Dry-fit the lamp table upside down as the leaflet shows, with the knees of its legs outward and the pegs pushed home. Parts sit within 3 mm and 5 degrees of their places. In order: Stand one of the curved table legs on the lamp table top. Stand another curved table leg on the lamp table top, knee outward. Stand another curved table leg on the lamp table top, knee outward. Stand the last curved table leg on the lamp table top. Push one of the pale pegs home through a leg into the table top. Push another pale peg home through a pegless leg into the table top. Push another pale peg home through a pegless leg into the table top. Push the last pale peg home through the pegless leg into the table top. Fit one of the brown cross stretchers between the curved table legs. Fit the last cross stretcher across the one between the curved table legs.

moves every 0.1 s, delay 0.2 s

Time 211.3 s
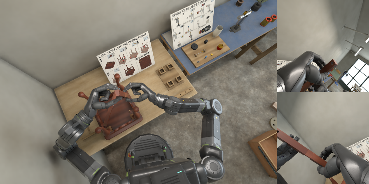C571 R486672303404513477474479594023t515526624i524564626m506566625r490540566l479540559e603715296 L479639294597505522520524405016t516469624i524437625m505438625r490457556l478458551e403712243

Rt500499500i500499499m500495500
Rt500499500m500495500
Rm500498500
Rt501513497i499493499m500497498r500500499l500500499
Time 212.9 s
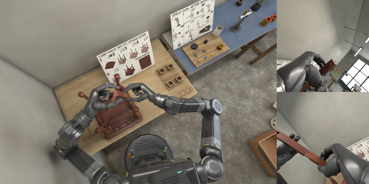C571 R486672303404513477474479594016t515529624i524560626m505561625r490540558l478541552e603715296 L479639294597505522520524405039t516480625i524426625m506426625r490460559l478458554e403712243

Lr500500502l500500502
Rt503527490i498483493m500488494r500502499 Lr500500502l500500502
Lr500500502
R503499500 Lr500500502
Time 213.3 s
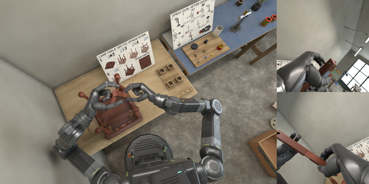C571 R486672303404513477474479594016t515529624i523560626m505560625r490541556l478542551e603715296 L479639294597505522520524405045t515484625i524423625m506423625r490460563l478460558e403712243

R511500502 Lr500500502
R521500504 Ll501501501
R530500507500501499500
R533502511500502496500e537485488
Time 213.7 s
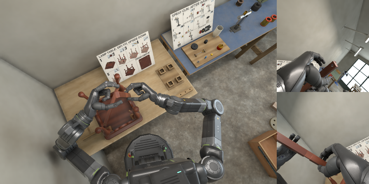C571 R490672305404514477474479594016t514529624i524560626m505561625r490543556l478542551e608714295 L479639294597505522520524405046t515484625i524423625m506423625r490460565l478460559e403712243

R522509523499503490500
R508516535497505485500
R494523535497505482500
R486527527498503481500 L499500502
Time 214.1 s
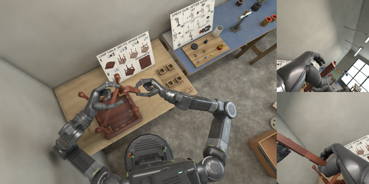C571 R499677315405526481477485596016t514529624i524560626m505561625r490543556l478542551e618706292 L479639294597505522520524405046t515484625i524423625m506423625r490460566l479461560e404712243

R483530515499501480500 L499501513499502500500
R483531504500501481500 L500504526498505501500
R482534495500503481500e477488510 L499507538497508502500
R481537488500505482500e473489510 L496510544497509503500
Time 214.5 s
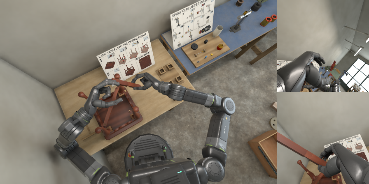C571 R492691323416551483476493597016t514529624i524560626m505560625r490543556l478542551e611700296 L479640300598506519517523404046t515484625i524423625m506423625r490460566l479461560e406713246

R478536480500507482500 L490513545497508505500
R474533473500507482500 L484518542496507508500
R473525470501506482500 L477522535496506510500
R474519470500504482500 L473525528497506512500
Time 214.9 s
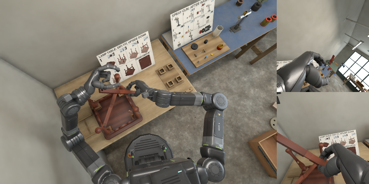C571 R483708316431572489484500599016t514529624i524560626m505560625r490543556l478542551e596696301 L474647319599514505503518402046t515484625i524423625m506423625r490460566l479461560e412712254

R477513474500504482500t505528490i497483493m500488495 L471529523498505514500
R481510478501504481500 L471531520499505515500
R486508484501506482500e453477494 L471533515501505516500
R489507489501508483500e456477491 L470534510501506517500
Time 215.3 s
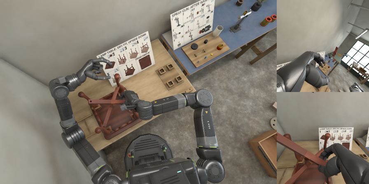C571 R473715305453588493490503600016t515529624i524560626m506560625r490543556l478542551e574688302 L461660330594533496491514401046t515484625i524423625m506423625r490460566l479461560e413708257

R492506494501510483500e461477489 L467532504501506517500
R494506496501510484500e462473486 L465530500501507516500
R495506498501511485500e464469482 L463528497500507516500
R497507500500511485500e465476481 L463527496500506516500
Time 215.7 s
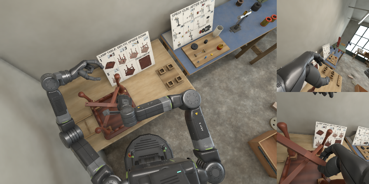C571 R470719302476597499505502600016t515529624i524560626m506560625r490543556l478542551e557677297 L446675333583554488478512403046t515484625i524423625m506423625r490460566l479461560e412703257

R498509501499512485500 L464525495500506516500
R498511500499511487500 L467523495500506515500
R500516499499507492500 L471520496500505513500
R501519499500503497500 L477515496501504510500
